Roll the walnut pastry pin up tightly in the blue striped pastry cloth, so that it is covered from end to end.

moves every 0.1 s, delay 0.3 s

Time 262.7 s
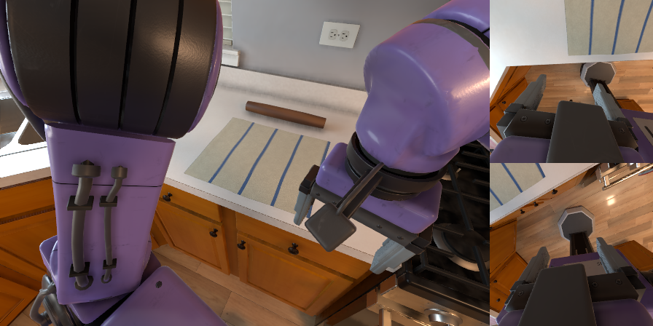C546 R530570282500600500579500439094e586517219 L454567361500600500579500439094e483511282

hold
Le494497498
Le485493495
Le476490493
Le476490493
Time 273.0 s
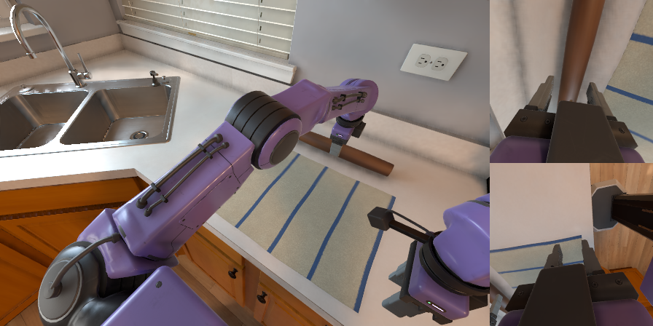C546 R563605273501600500440500420040e603526203 L578618384520594527443534425066e506550313

L502508502
L501506502
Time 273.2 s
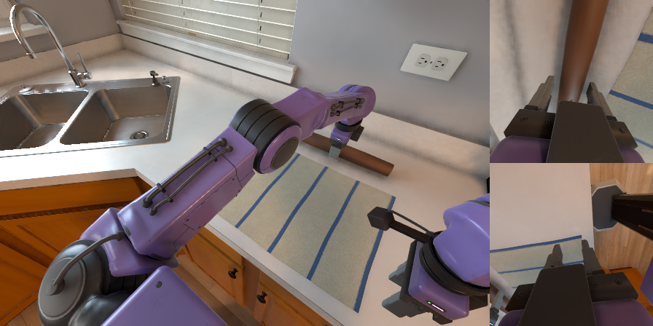C546 R563605273501600500440500420040e603526203 L579622385520594527443534425066e507553315

L501503501
hold
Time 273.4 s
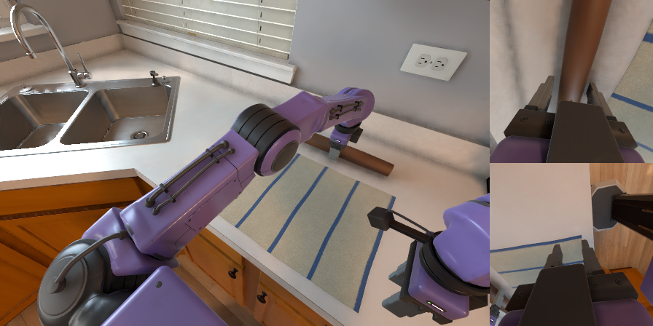C546 R563605273501600500440500420040e603526203 L579623386520594527443534425066e507555315

L500500500
L500500500500500500494
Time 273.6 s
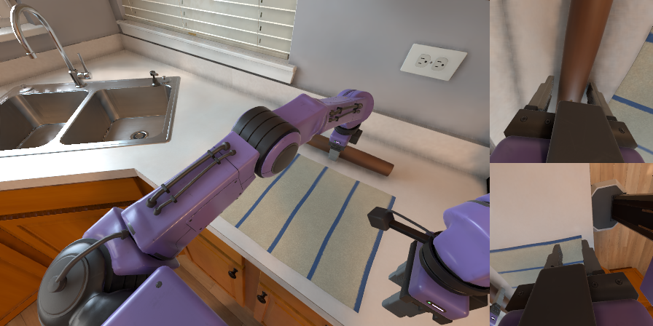C546 R563605273500600500440500420040e603526203 L579624386520594527443534425066e507556315

hold
L500500500500500500465
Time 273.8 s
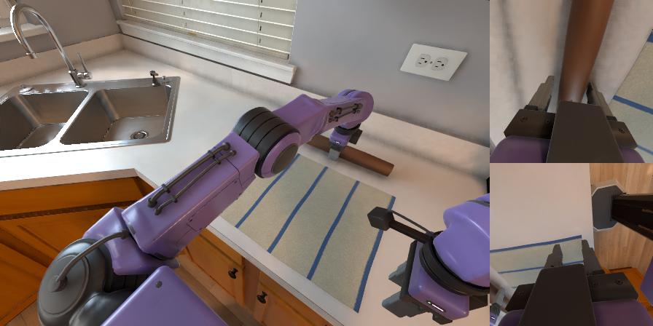C546 R563605273500600500440500420040e603526203 L579624386520594527443534425066e507556315

hold
hold
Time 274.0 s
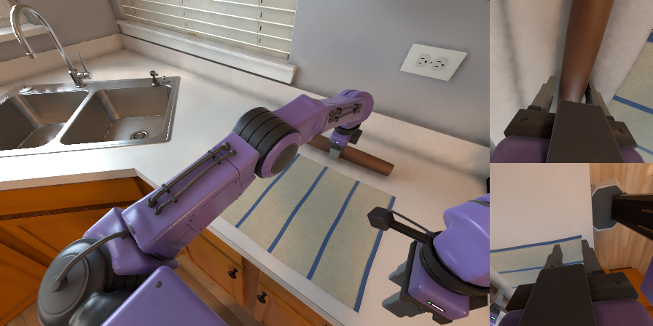C546 R563605273500600500440500420040e603526203 L579624386520594527443534425060e507556315

hold
hold
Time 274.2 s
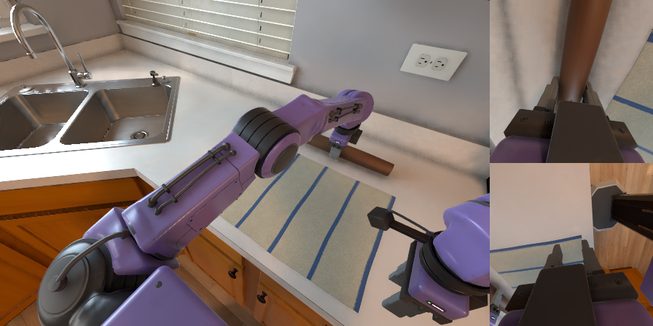C546 R563605273500600500440500420040e603526203 L579624386520594527443534425048e507556315

hold
L499493498
L497485495
L492471489
L485463480
L476466468
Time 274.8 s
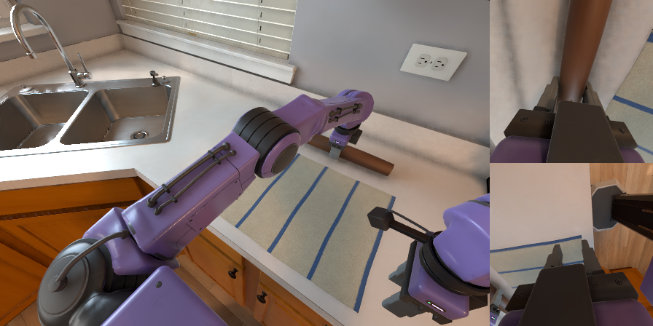C546 R563605273500600500440500420040e603526203 L579623386520594527443534425048e507554315

L468477458
R499500499 L464489451e475444465
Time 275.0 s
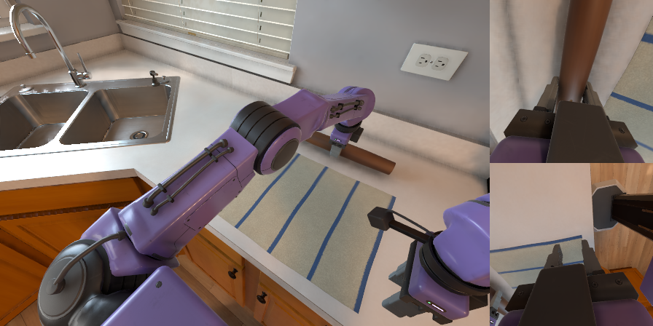C546 R563605273500600500440500420040e603526203 L578619384521594527443534425048e505546312

L462495449
L462498449e470458470
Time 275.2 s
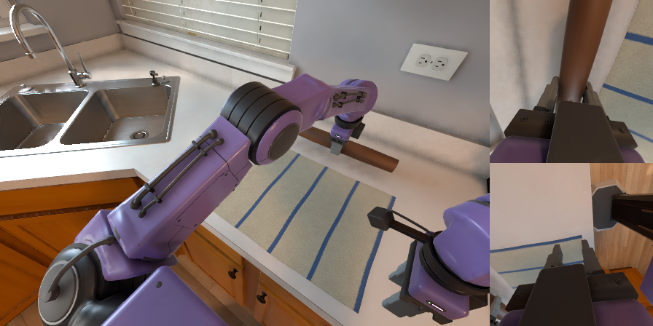C546 R563605273500600500440500420040e603526203 L574613378521594528444535425048e502535306

L462499449
L462499449
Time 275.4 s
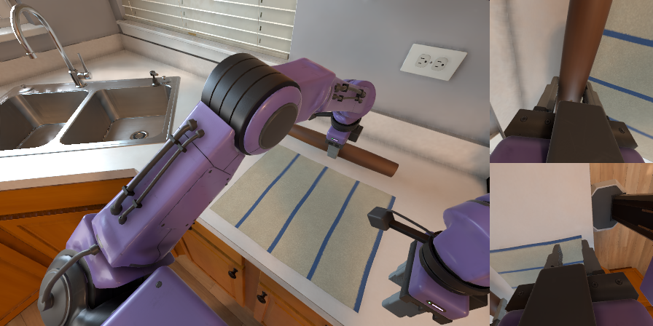C546 R563605273500600500440500420040e603526203 L566611368521594528444535425048e497526300

L462499449
L462502450e471476469
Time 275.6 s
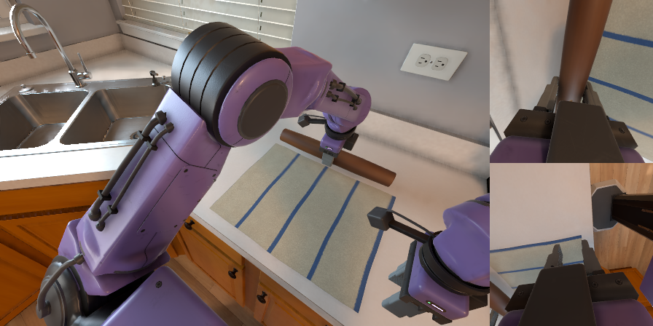C546 R563605273500600500440500420040e603526203 L561611361521594528444535425048e492520294

L464506451e471480474
L468515456e479487479
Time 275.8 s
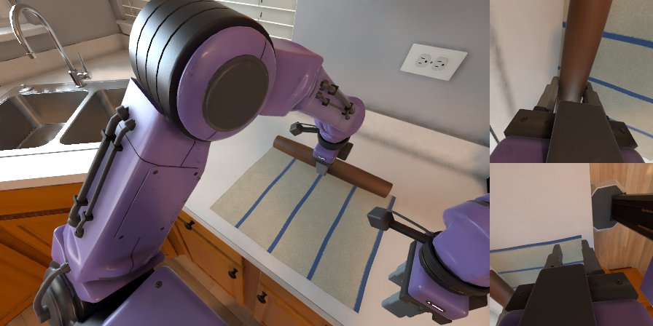C546 R563605273500600500440500420040e603526203 L554611352521594528444535425048e488514288

L473522463e490493483
L480526473e500499490
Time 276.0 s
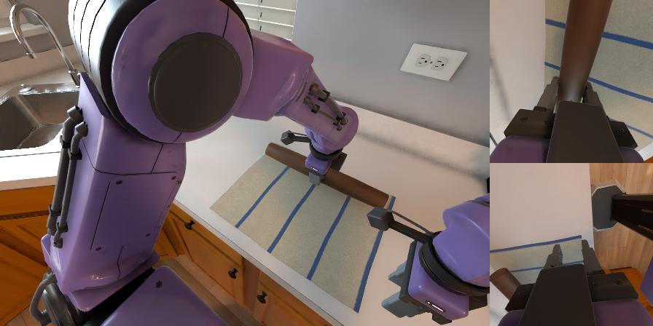C546 R563605273500600500440500420040e603526204 L546612342521594528444535425048e483511283

L486525482e505502495
L493518490500501500500e506503499
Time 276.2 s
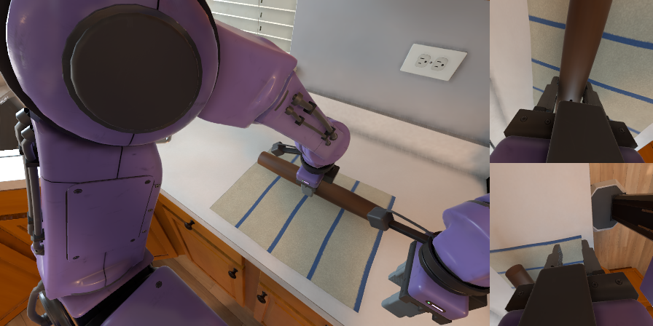C546 R563605273500600500440500420040e603526203 L542616335521594528444535425048e480509280

L496511495
hold
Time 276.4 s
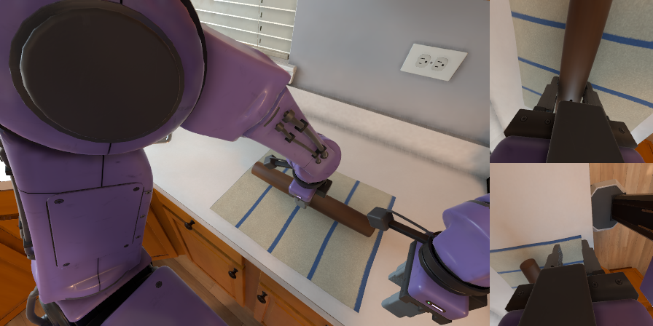C546 R563605273500600500440500420040e603526203 L539619332521594528444535425048e481509279

L499501499
hold
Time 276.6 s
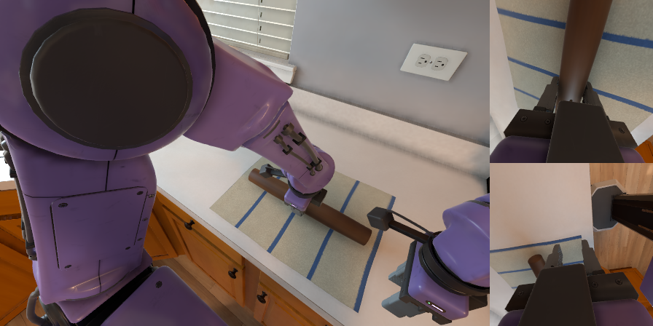C546 R563605273500600500440500420040e603526203 L538623330521594527443534425048e482510279

L500499500
hold
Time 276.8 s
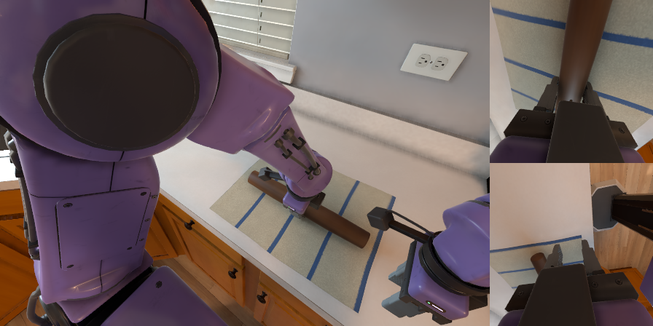C546 R563605273500600500440500420040e603526203 L538624330521594527443534425048e482510279

L500500500500500500518
hold
hold
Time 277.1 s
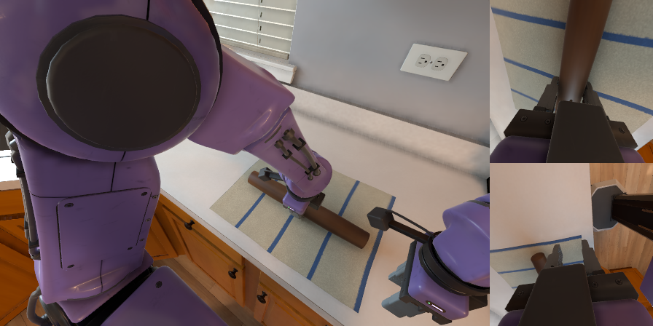C546 R563605273500600500440500420040e603526203 L538624330521594527443534426048e482510279

hold
L500499499
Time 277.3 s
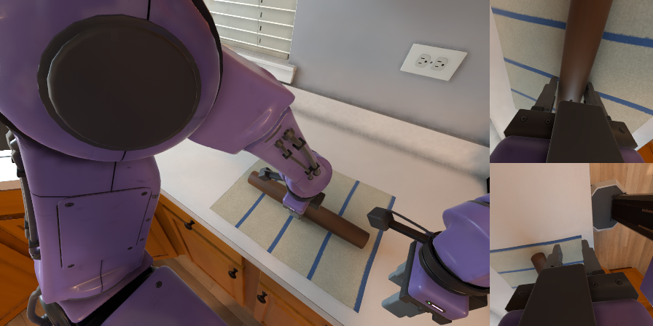C546 R563605273500600500440500420040e603526203 L538623330521594528443535426066e482510279

L498493498
L496485495
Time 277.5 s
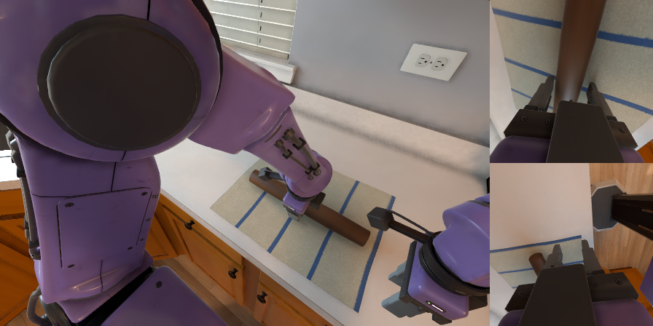C546 R563605273500600500440500420040e603526203 L538623330521594528443535426066e482510279

R499500500 L492477492499500500500e467489508
L489470490498500501500e445489531
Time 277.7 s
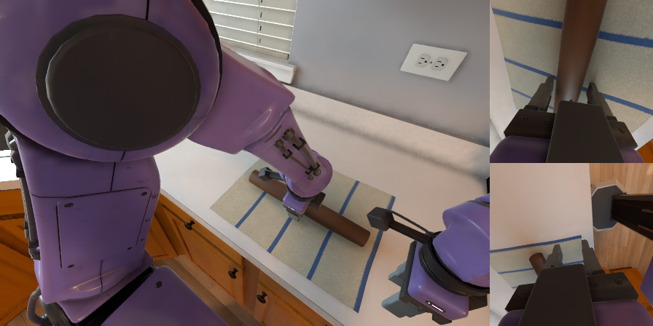C546 R563605273500600500440500420040e603526203 L538623330521594527443534426066e482510279

R497501502 L485467491498500501489e431494549
R492506506 L471473497497499502500e422504557
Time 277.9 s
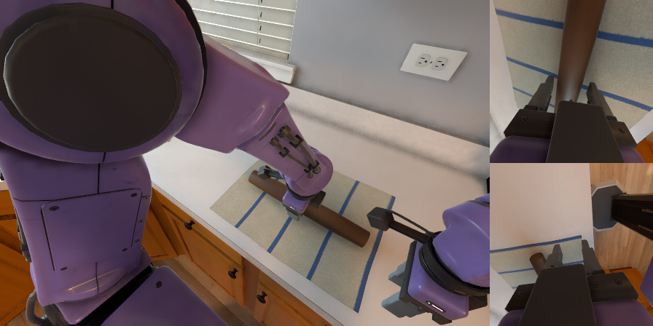C546 R563605273500600500440500420040e603526204 L536618328521594527443534425066e477508278

R486511510 L452483501494499505481e414519562
R481516512e491497525 L437493503491499507500e407537565
